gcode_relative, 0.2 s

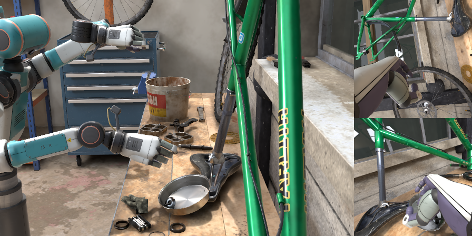R 681 -455 146, 65 54 -53, 71 -68 18, 23, tips 16 18 106, 16 78 105, 7 36 86, -8 32 78, -18 32 71. L 582 -22 370, 72 55 -44, -68 68 -27, 6, tips 18 -30 104, 18 -65 105, 6 -36 86, -9 -32 79, -18 -32 70. Camera 720 -1624 607, -1 96 -29, 100 1 -2

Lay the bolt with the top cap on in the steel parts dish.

T1 G91 G1 X-13.6 Y14.1 Z11.1 A0.0 B0.0 C0.0 S23.5
T2 G91 G1 X0.0 Y-0.1 Z0.0 A0.0 B0.0 C0.0 S5.4
